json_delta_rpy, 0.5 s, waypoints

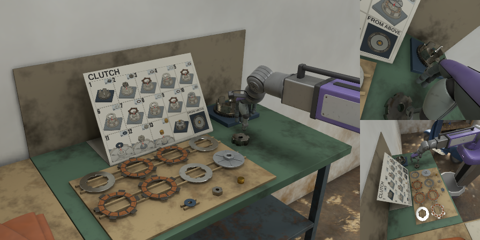R 698 117 65, 0 0 -100, 94 -35 0, 50, tips 15 15 122, 24 80 123, 6 81 123, -9 32 78, -18 32 70. Base. Camera -258 863 656, 80 -42 -44, -46 -89 1

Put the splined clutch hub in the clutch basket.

{"arm": {"position": {"x": -18.2, "y": 13.0, "z": -18.1}, "rotation": {"roll": 0.3, "pitch": -0.3, "yaw": 4.6}, "grip": 0.73, "thumb": {"thumb_x": 0.0, "thumb_y": -9.2, "thumb_z": 0.0}, "index": {"index_x": 0.0, "index_y": 8.6, "index_z": 0.0}, "middle": {"middle_x": 0.0, "middle_y": 8.3, "middle_z": 0.0}, "ring": {"ring_x": 0.0, "ring_y": -0.1, "ring_z": -0.3}, "little": {"little_x": 0.3, "little_y": 0.2, "little_z": 0.5}}}
